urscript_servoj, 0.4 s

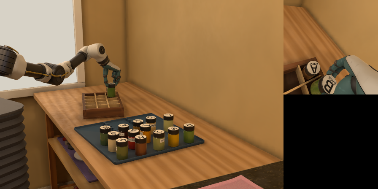R joints 71 -14 42 -18 -71 19, 753 -106 125, 0 0 -100, 99 -14 0, 39, tips 15 18 125, 23 72 126, 7 73 126, -10 43 56, -22 41 51. Torso joints 252. Base. Camera -818 -1530 637, 76 59 -26, 61 -79 -1
servoj([1.2353, -0.2372, 0.7302, -0.3068, -1.2421, 0.3259])
rq_move(150)
set_thumb([0.015, 0.018, 0.125])
set_index([0.023, 0.072, 0.126])
set_middle([0.007, 0.073, 0.126])
set_ring([-0.010, 0.043, 0.056])
set_little([-0.022, 0.041, 0.051])
set_torso([0.252])
set_base([0.000, 0.000, 0.0000])

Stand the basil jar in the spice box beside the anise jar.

servoj([1.1892, -0.2331, 0.6841, -0.3206, -1.1499, 0.3469])
rq_move(191)
set_thumb([0.016, 0.030, 0.123])
set_index([0.022, 0.065, 0.124])
set_middle([0.007, 0.068, 0.124])
set_ring([-0.011, 0.043, 0.056])
set_base([0.000, 0.000, 0.0001])
